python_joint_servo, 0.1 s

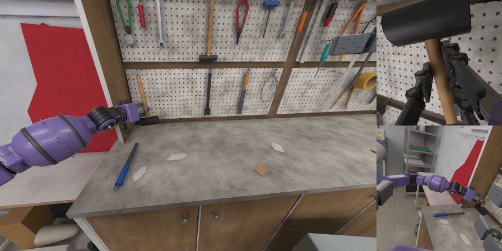R joints 46 71 61 131 -45 73 11, 289 -189 455, 34 94 -7, 94 -35 0, 128. L joints 79 66 -45 92 -139 25 -127, 835 157 169, 89 -41 -21, 36 91 -22, 21. Torso joints 458. Camera 180 -9 416, 87 -9 -48, -10 -99 0
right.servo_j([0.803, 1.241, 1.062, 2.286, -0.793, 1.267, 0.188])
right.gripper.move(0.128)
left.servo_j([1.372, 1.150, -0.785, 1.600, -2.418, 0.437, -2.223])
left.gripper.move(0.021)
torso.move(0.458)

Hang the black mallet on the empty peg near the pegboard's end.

right.servo_j([0.803, 1.239, 1.064, 2.287, -0.792, 1.268, 0.188])
left.servo_j([1.338, 1.056, -0.712, 1.526, -2.648, 0.438, -2.208])
left.gripper.move(0.000)
